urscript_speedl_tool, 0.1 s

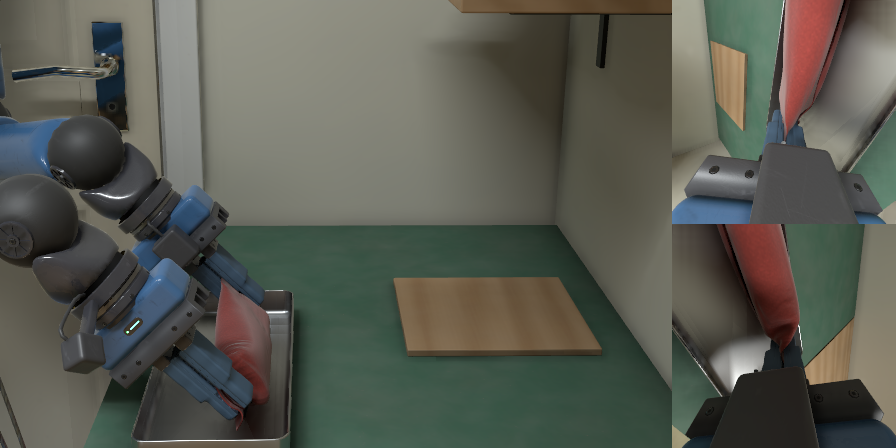R -87 421 786, 70 71 2, 71 -70 2, 7. L -92 420 1001, 71 71 2, -71 71 -2, 7. Base. Camera 464, 0 32 95, 100 0 0

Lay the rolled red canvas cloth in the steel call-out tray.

speedl(in_tool([0.001, -0.064, -0.021, 0.00, 0.00, 0.00]), a=5) # right
rq_move(238) # right
speedl(in_tool([0.000, 0.066, -0.015, 0.00, 0.00, 0.00]), a=5) # left
rq_move(242) # left
set_base([0.000, 0.000, 0.00])
